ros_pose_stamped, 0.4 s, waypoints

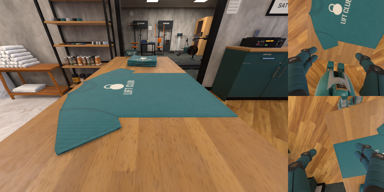R 373 -273 326, 0 0 -100, 18 98 0, 100, tips 0 -60 145, 12 57 146, -12 57 146. L 508 115 376, 0 0 -100, 17 -98 0, 99, tips 0 60 146, 12 -57 147, -12 -57 147. Base. Head 0 30. Camera 198 0 243, 87 0 -50, 0 -100 0
right_pose: {position: {x: 0.3733, y: -0.2734, z: 0.3261}, orientation: {x: -0.091, y: -0.996, z: 0.001, w: 0.000}}
right_gripper: {position: 0.0997}
right_thumb: {thumb_x: 0.0000, thumb_y: -0.0601, thumb_z: 0.1453}
right_index: {index_x: 0.0115, index_y: 0.0567, index_z: 0.1464}
right_middle: {middle_x: -0.0115, middle_y: 0.0567, middle_z: 0.1464}
left_pose: {position: {x: 0.5078, y: 0.1149, z: 0.3755}, orientation: {x: 0.996, y: 0.087, z: -0.001, w: 0.001}}
left_gripper: {position: 0.0992}
left_thumb: {thumb_x: 0.0000, thumb_y: 0.0597, thumb_z: 0.1460}
left_index: {index_x: 0.0115, index_y: -0.0566, index_z: 0.1470}
left_middle: {middle_x: -0.0115, middle_y: -0.0566, middle_z: 0.1470}
base: {forward: 0.0000, left: 0.0000, turn_left: 0.000}
head: {pan: 0.001, tilt: 0.525}

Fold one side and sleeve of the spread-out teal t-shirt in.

right_pose: {position: {x: 0.4053, y: -0.2770, z: 0.2947}, orientation: {x: -0.195, y: -0.981, z: -0.002, w: -0.001}}
right_gripper: {position: 0.0719}
right_thumb: {thumb_x: 0.0000, thumb_y: -0.0491, thumb_z: 0.1456}
right_index: {index_x: 0.0115, index_y: 0.0374, index_z: 0.1466}
right_middle: {middle_x: -0.0115, middle_y: 0.0374, middle_z: 0.1466}
left_pose: {position: {x: 0.5192, y: 0.1474, z: 0.3344}, orientation: {x: 0.981, y: 0.195, z: -0.001, w: 0.001}}
left_gripper: {position: 0.0728}
left_thumb: {thumb_x: 0.0000, thumb_y: 0.0487, thumb_z: 0.1460}
left_index: {index_x: 0.0115, index_y: -0.0390, index_z: 0.1469}
left_middle: {middle_x: -0.0115, middle_y: -0.0390, middle_z: 0.1469}
head: {pan: 0.004, tilt: 0.525}
